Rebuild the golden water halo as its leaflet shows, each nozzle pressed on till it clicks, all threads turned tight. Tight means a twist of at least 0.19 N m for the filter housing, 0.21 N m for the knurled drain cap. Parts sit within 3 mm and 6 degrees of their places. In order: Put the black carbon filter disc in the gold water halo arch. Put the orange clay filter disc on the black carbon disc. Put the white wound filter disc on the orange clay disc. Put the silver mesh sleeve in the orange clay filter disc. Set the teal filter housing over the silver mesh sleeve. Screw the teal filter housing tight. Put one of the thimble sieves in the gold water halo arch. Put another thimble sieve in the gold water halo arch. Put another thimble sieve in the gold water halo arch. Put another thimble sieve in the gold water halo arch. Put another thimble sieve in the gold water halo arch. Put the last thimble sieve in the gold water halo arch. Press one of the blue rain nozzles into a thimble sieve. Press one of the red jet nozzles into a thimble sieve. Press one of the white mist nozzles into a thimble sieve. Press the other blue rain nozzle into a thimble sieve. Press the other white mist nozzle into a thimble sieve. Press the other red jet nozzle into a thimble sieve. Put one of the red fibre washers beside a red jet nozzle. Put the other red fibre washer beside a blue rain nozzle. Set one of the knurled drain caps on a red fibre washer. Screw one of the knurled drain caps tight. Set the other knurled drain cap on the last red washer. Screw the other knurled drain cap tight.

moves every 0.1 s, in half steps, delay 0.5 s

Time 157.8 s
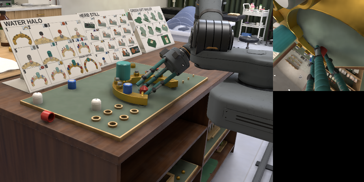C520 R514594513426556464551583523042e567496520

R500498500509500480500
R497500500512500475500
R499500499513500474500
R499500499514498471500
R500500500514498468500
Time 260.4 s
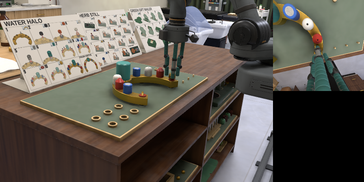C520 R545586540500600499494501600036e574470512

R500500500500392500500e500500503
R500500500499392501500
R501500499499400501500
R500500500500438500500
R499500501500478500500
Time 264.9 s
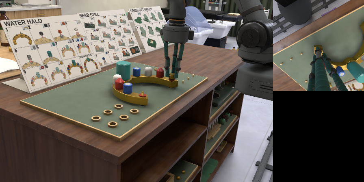C520 R545587540500600498460499408026e575473509

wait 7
R500496500500500500510
hold
R500498500
hold
R500502500500474500500
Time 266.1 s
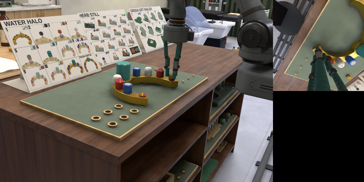C520 R545587540500600499429499430026e576473509

R500500500500430500500
R500500500500402500500
R500500500500392500500
R500500500500390500500e499500501
R500500500500390500500
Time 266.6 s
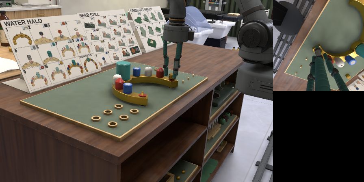C520 R544586540500600499429499430036e576473509

R500500500499392501500
R500500500499392501500
R500500500500390500500
R500500500500390500500
R500500500500392500500
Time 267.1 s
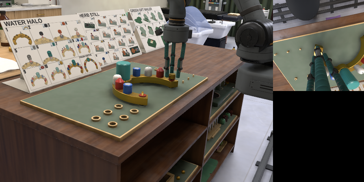C520 R544586540500600499508499400036e575473510

R500500500499392501500e500502503
R500500500499390501500
R501500499500390500500
R500500500500392500500
R499500501500392500500
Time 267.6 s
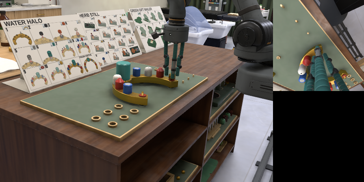C520 R544586540501600499590499456036e575471511

R500500500500390500500
R500500500499390501500
R500500500499392501500
R500500500500392500500
R500500500500390500500e499502499
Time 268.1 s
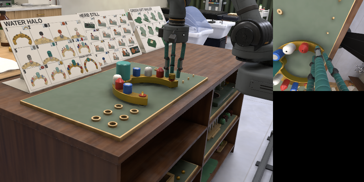C520 R545586540500600499583500555036e574471511

R500500500500390500500
R500500500500390500500
R500502500500390500500
R500502500500392500500
R500500500500392500500
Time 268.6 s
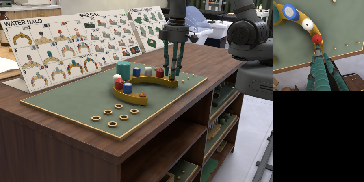C520 R544586540500600499494501600036e574469513

R500498500500390500500
R500500500500390500500
R500500500499416501500
R500500500499460501500
hold
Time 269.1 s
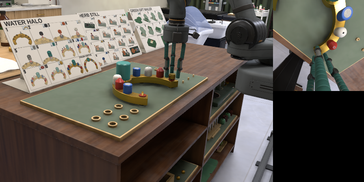C520 R544586540500600499411501545036e574469514

hold
R500500500500502500484
hold
hold
hold
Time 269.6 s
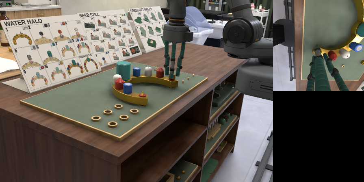C520 R544586540500600499405500468036e574468516

hold
hold
R499500499500524500493
R499500499500568500500
R499500499500600500500
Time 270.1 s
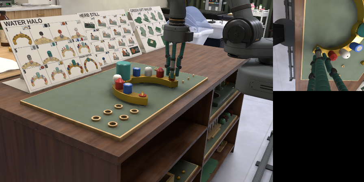C520 R545586540500600499406500467027e574468516

R499500499499610499504
R500500500499610499500
R500500500499610499500e500508489
R499500499500610500500
R499500499501608499500
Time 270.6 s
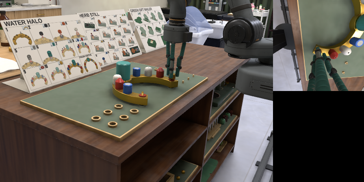C520 R545586540500600499400500490027e574468515

R500500500499608499500
R500500500500610500500
R500500500500610500500
R500500500500610500500
R500500500500610500500
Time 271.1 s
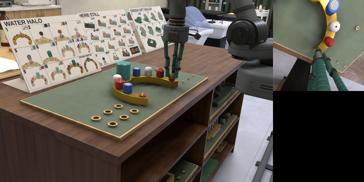C520 R545586540500600499441501581027e574469513

R500500500500608500500
R500500500500608500500
R500500500500610500500
R500500500500610500500
R500500500500610500500
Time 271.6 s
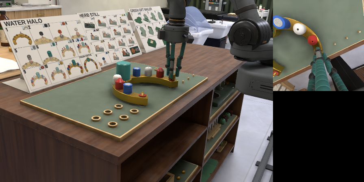C520 R545586540501600499540501591027e574470512

R500500500499608499500
R500500500499608499500e502510496
R500500500500610500500
R500500500501610499500
R500500500501608499500
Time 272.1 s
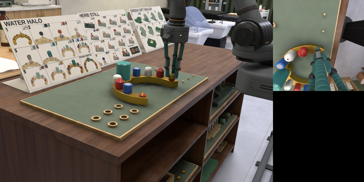C520 R545586540500600499598500522027e575471511

R500500500501608499500
R500500500500610500500
R500500500500610500500
R500500500500608500500
R500500500499610499500
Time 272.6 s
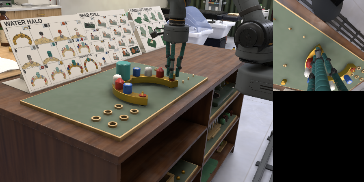C520 R545587540500600499560499420027e575473510

R500500500499584499500
R500500500501540499500
hold
hold
hold
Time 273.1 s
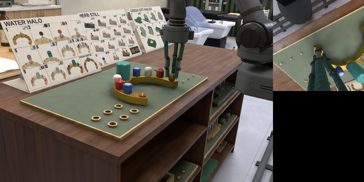C520 R545587540500600499462499408027e575473509

hold
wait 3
R500502500500500500510
R500502500500500500509
hold
hold
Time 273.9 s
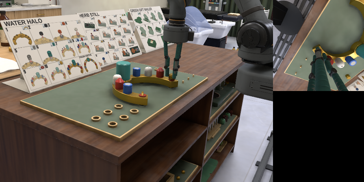C520 R545587540500600499430500429027e575473509

R500500500500476500500
R500500500500430500500
R500500500500400500500e499500501
R500500500500392500500
R500498500499392501500
R500500500499390501500
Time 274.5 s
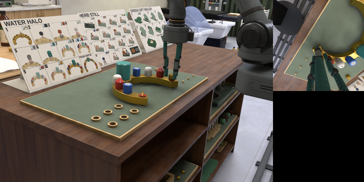C520 R545587540500600499429500429036e575474509

R500500500500390500500
R500500500500390500500
R500500500500390500500e499500501
R500500500500392500500
R500500500499392501500
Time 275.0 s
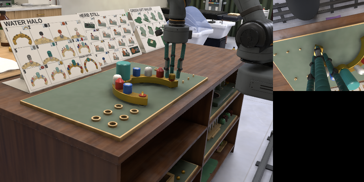C520 R544587540500600499508499400036e575473510

R500500500499390501500
R500500500500390500500
R500500500500392500500
R500500500500392500500e499500501
R500500500499390501500
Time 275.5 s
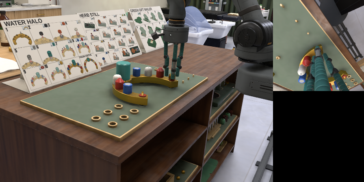C520 R545587540501600499590499457036e575472510

R500500500499390501500
R500500500500392500500
R500500500500392500500
R500500500500390500500
R500502500500390500500
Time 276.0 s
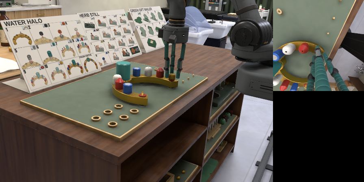C520 R544587540501600499583500556036e574471511

R500500500500392500500
R500500500500390500500e500498503
R500500500499390501500
R500500500500392500500
R499500501500392500500
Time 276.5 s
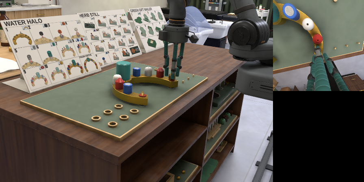C520 R545587540500600499493501600036e574470513

R500500500500390500500
R500500500500390500500e498500504
R500500500500416500500
R500500500500460500500
hold
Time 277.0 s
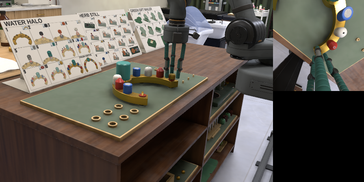C520 R545587540500600499416501553036e574469514

R500500500
R500500500500502500485
hold
R500500500
hold
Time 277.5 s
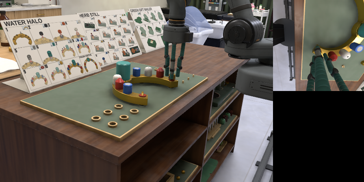C520 R545587540500600499406500466036e574468516

hold
hold
R499500499500524500492
R499500499500568500500
R499500499500598500500
